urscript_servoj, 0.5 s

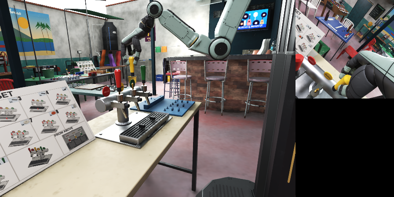R joints -16 14 115 -11 -93 14, 616 130 1111, 1 0 -100, 100 -5 1, 16, tips 20 38 148, 31 71 150, 8 75 150, -14 51 68. Torso joints 824. Base. Camera 261 948 1149, 31 -92 -25, -95 -31 -4
servoj([-0.2778, 0.2465, 2.0050, -0.1990, -1.6197, 0.2480])
rq_move(219)
set_thumb([0.020, 0.038, 0.148])
set_index([0.031, 0.071, 0.150])
set_middle([0.008, 0.075, 0.150])
set_ring([-0.014, 0.051, 0.068])
set_torso([0.824])
set_base([0.000, 0.000, 0.0000])

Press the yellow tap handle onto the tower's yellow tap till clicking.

servoj([-0.3893, 0.2385, 2.0096, -0.2583, -1.6376, 0.3348])
rq_move(252)
set_thumb([0.022, 0.057, 0.142])
set_index([0.029, 0.061, 0.146])
set_middle([0.007, 0.064, 0.145])
set_base([0.000, 0.000, -0.0003])
